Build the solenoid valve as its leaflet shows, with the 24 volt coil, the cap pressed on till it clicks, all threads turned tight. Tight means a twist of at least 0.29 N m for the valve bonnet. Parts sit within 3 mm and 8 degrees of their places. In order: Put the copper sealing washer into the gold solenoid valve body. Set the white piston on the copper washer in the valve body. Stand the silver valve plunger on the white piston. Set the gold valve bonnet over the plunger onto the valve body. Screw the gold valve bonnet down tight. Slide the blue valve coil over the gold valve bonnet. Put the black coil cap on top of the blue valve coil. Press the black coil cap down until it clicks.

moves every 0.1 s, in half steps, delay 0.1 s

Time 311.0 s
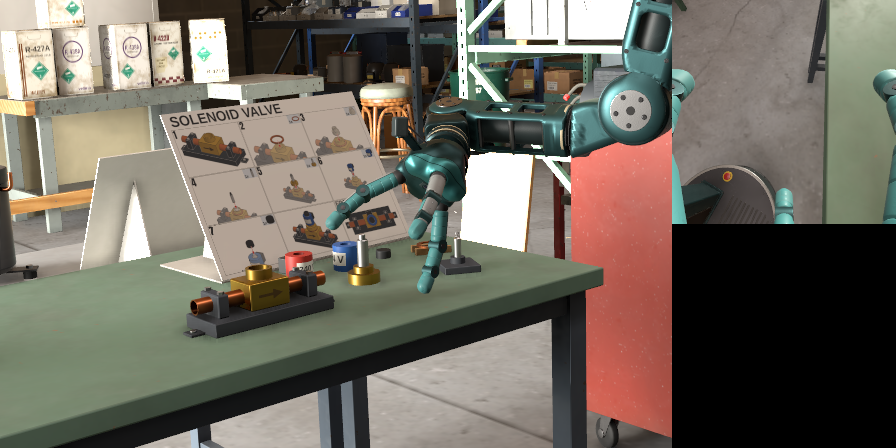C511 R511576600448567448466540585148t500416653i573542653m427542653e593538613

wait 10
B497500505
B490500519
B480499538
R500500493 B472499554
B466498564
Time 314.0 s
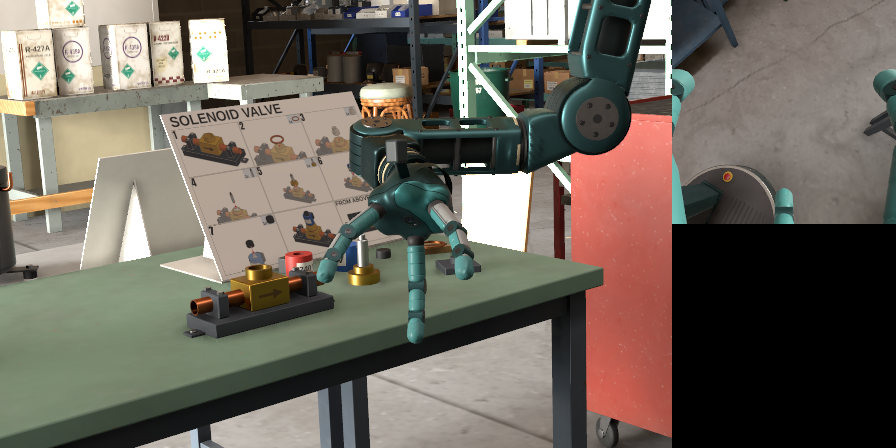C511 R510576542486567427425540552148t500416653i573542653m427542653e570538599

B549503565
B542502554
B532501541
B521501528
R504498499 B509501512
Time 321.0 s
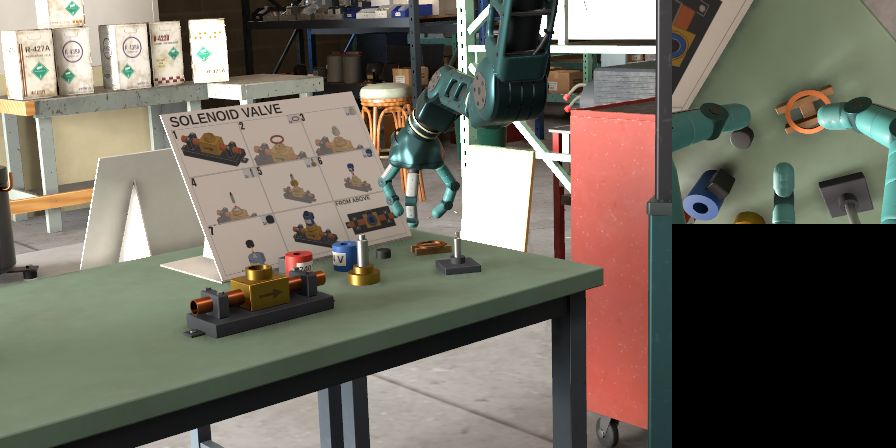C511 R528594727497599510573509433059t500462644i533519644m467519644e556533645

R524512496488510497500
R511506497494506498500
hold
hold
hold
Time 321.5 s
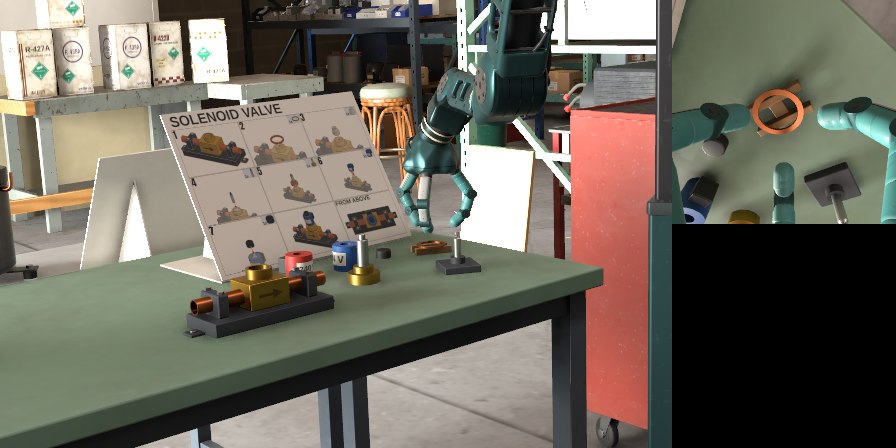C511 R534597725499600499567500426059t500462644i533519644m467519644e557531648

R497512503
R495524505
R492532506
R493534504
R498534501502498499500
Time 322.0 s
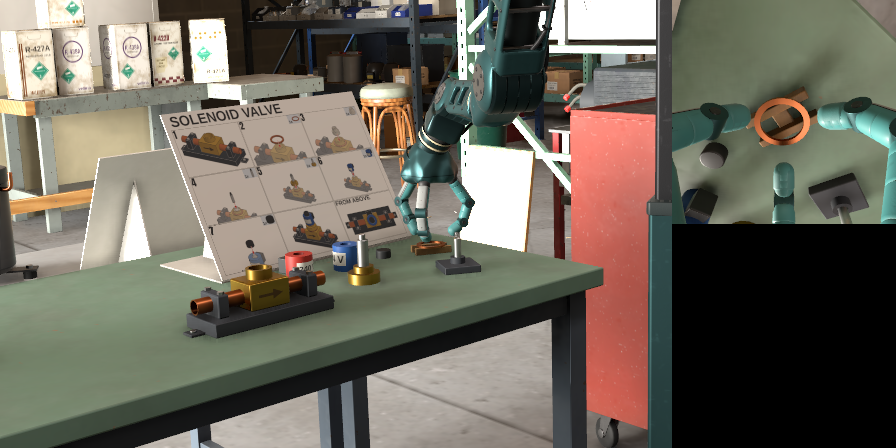C511 R533602726500600499567500426059t500462644i533519644m467519644e557531649

R500528500t500502497i498499496m502499496
R500514500t500505493i496498493m504498493
R500504500500498500500i496498494m504498494
R500500500i496498496m504498496
R500500500500502500500t500501498i496497498m504498498
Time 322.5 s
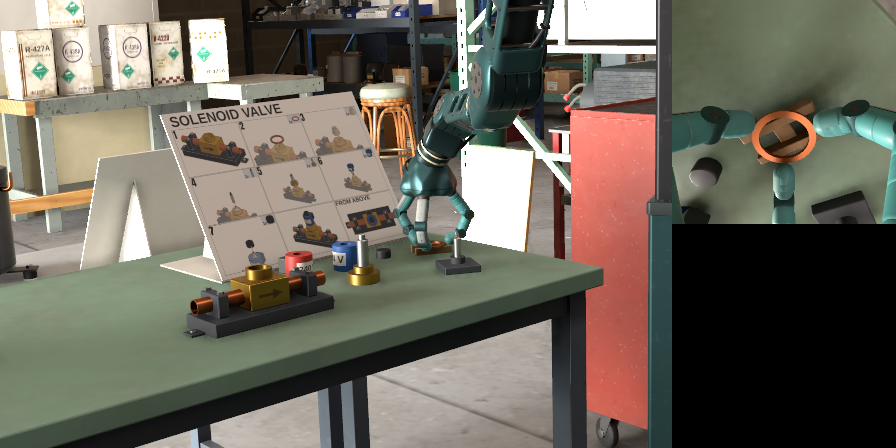C511 R533606726500600500568500427050t500467638i529517638m471517638e556530651

Rt500501499i496498499m504498499
Rt500502499i496497500m504498500
R500500500t500503500i501500500m500500501
Rt500499501i499500500m501500500
Rt500501500i497498498m503498498
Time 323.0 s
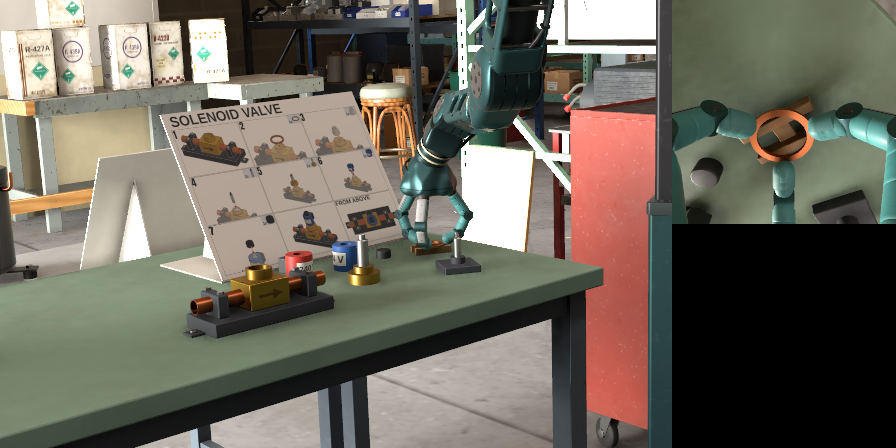C511 R533606726500600500568500426043t500469637i525515637m475515637e556530651

Rm504498498
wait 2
R500484500
R500466500
R498444501
R490432497501498502500
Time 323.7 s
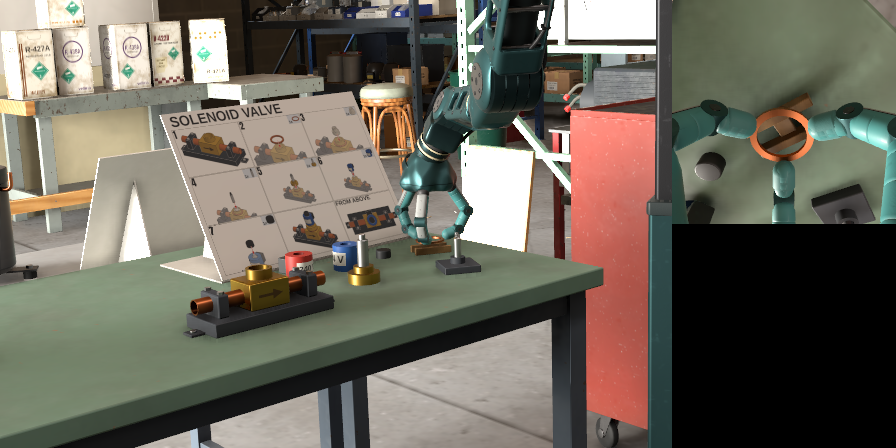C511 R533603726500600500568500426043t500468637i525515636m475514636e556530650

R473432492509496507500t500502499
R454442487518494511500
R432454483525492515500i497498499
R416460481531490517500m503498499
R408464478532488519500
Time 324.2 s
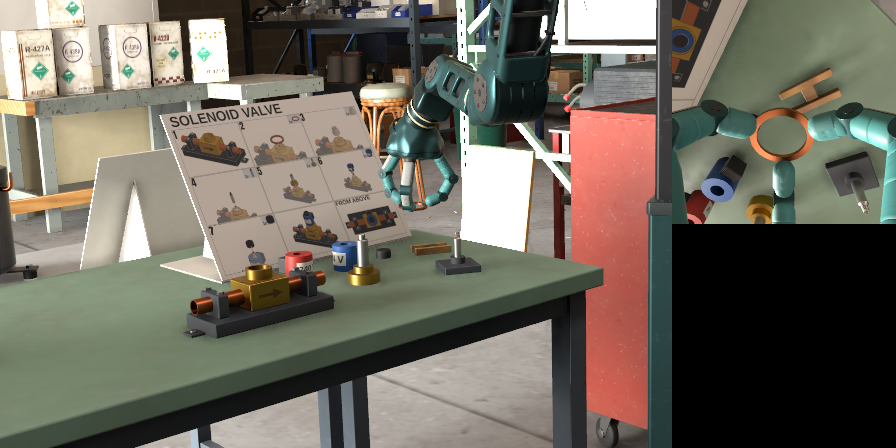C511 R524588725493599512570513430043t500468637i525515636m475514636e556534641

R408464478534486520500
R410464481534488520500
R410464479534488520500
R414468474530486519500
R420472467527484516500
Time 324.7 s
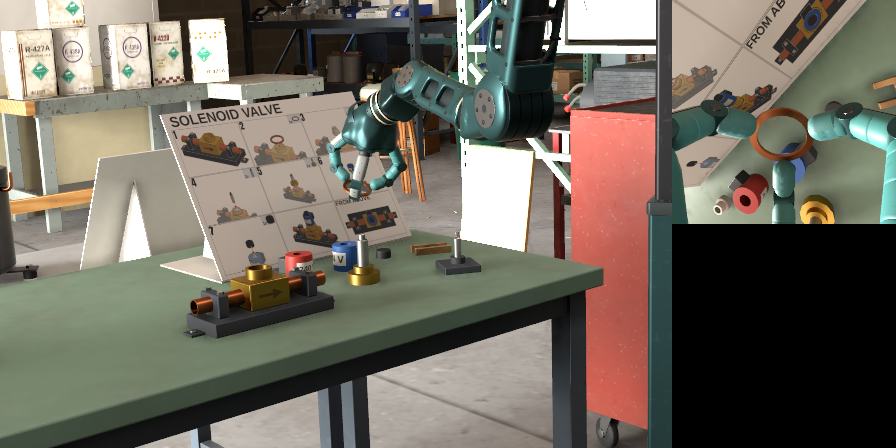C511 R500578720475589538572544446043t500468637i525514637m475514637e555538629

R429480457518482509500
R439486443512480503500
R450494428504476495500
R459500416496474486500
R468508406491472481500
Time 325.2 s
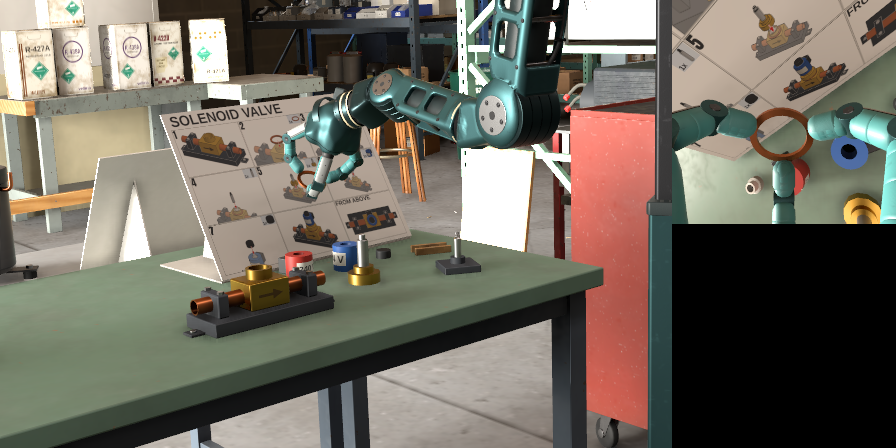C511 R482573708463581545577554465043t500468637i525514637m475514637e556539622

R472510401488470478500
R475512395486470477500
R475512397484470475500
R475514397484470475500
R472512399484470475500
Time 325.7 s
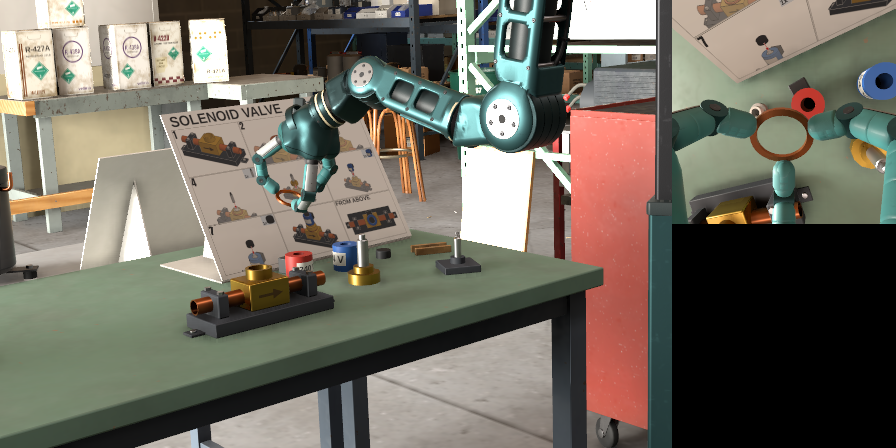C511 R476576684469590530591537481043t500468637i525514637m475514637e556539618

R473512397484472475500
R473512397486470477500
R473512397486470477500
R472512399484472477500
R476512408486474477500
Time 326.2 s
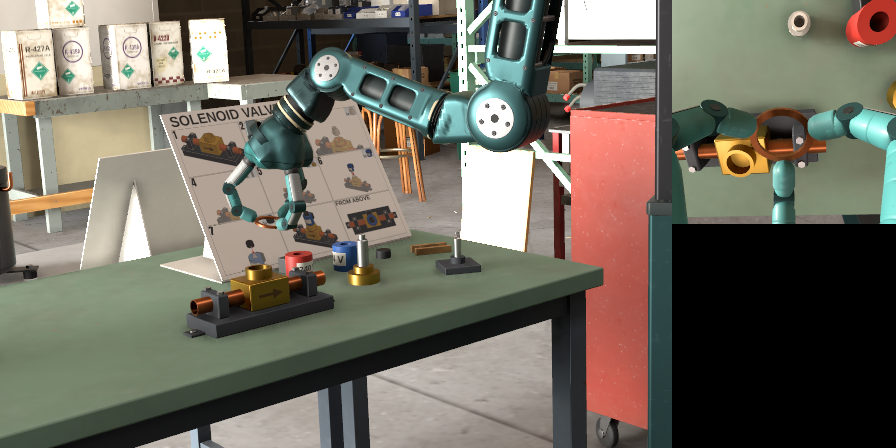C511 R469580655486598511599513505043t500468637i525514637m475514637e551539618

R480510424488478482500
R487512449491486487500
R494514471495492495500
R497512489
R501506498498498499500
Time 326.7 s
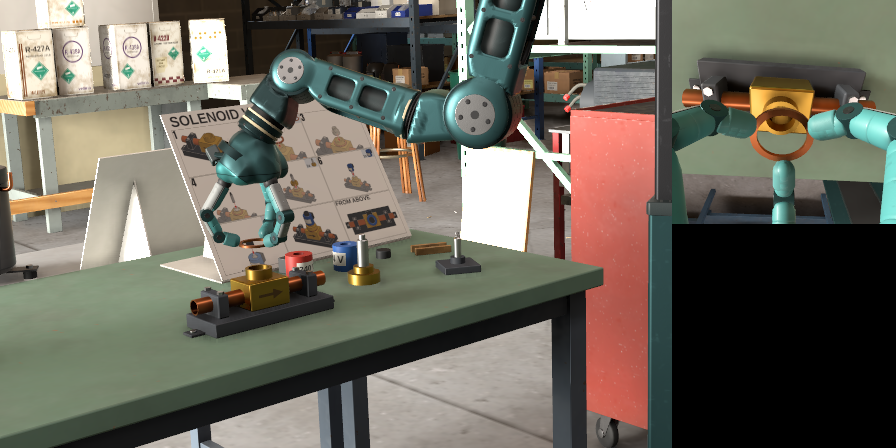C511 R465583637500600501598500521043t500468637i525514637m475514637e544537618

hold
R499498502
R500500500
R501506498503500503500
R502516499506500508500
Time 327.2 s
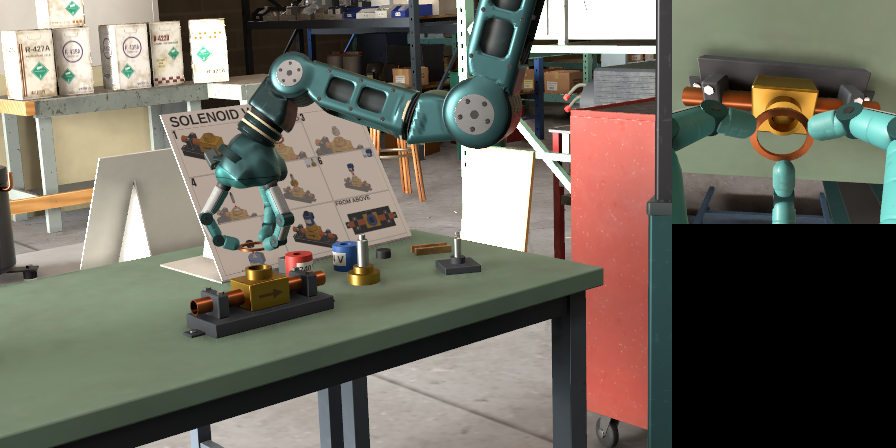C511 R465584637500600501598500521043t500468637i525514637m475514637e543537618

R505522497508500508500
R507522498508500508500
R505520497508500508500
R503518497508500508500
R501514498
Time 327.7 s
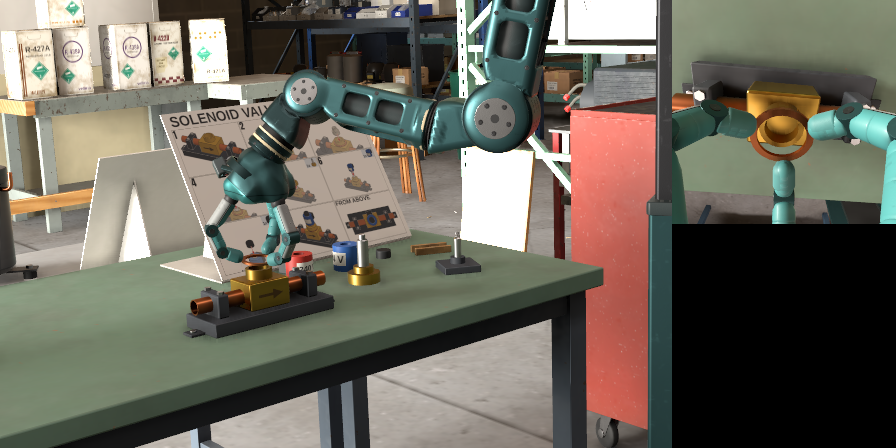C511 R466589637493599507597506522043t500468637i525514637m475514637e549539616

R500512500501500502500
R499506502
R499502504
hold
R498500501
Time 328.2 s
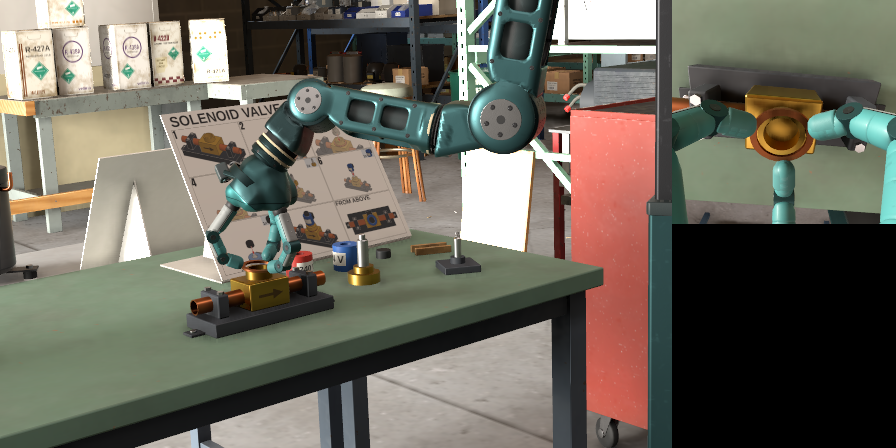C511 R466591637491599509597507522043t500468637i525514637m475514637e551539615

R498502501495500496500
R498504501490500491500
R498504501487500488500
R499504502489500489500
R499508502491500493500
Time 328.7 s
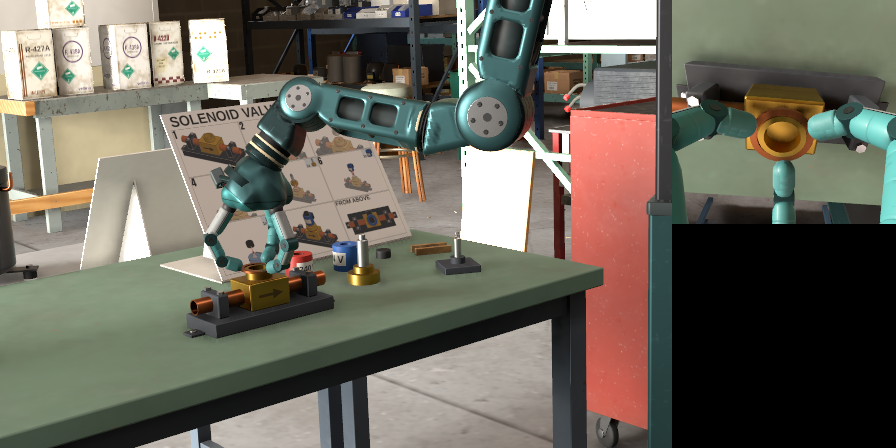C511 R466592637497600502598503521043t500468637i525514637m475514637e547538617

R500510500
R502508499
hold
hold
hold
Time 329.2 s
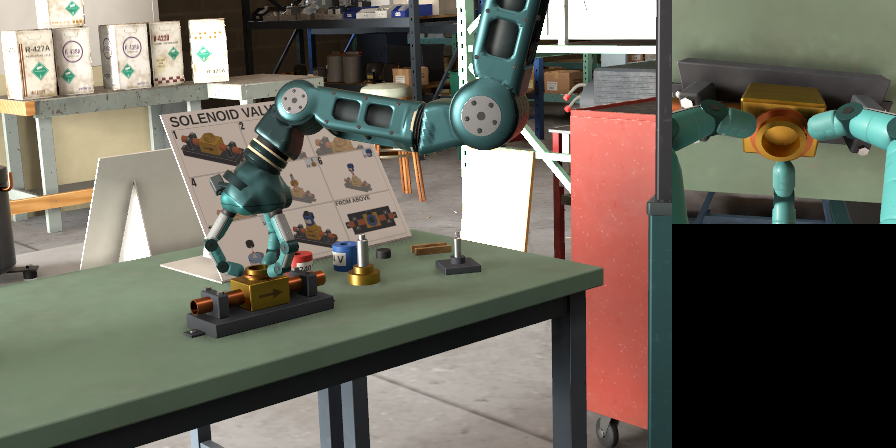C511 R466593637499600499598501521043t500468637i525514637m475514637e545538618

Rt500501499i499499499m501499499
R500500500t500499500i499500500m501500500
Rt500499501i501501500m499501500
Rt500498503i502501500m498501500
Rt500497504i505503503m494503503
Rt500499501
hold
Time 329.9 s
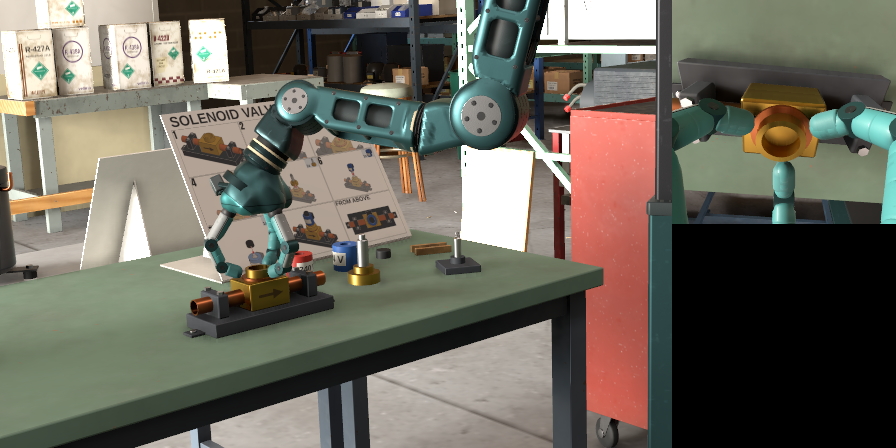C511 R466593637499600499598501521048t500466640i527516637m473516637e545538618

hold
R500494500
R500484500
R500470500501500498500
R500458500
